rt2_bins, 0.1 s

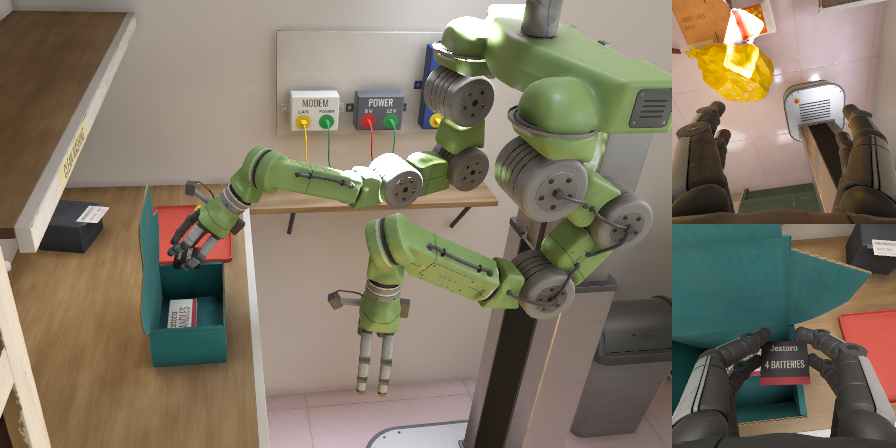R 670 -81 132, 68 -7 -73, -9 -100 1, 25, tips 18 -21 145, 18 20 145, -18 35 147, -18 -34 147. L 330 202 64, 4 -3 -100, -20 -98 2, 126, tips 18 74 147, 18 -74 147, -18 -74 147, -18 74 147. Base. Camera 577 1055 851, -17 -85 -50, -99 16 5

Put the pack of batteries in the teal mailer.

0 128 145 128 128 127 132 206 128 128 128 128 128 128 128 128 128 128 128 128 128 128 128 128 128 128 0 128 128 128 128 128 128 128 128 128 128 128 128 128 128 128
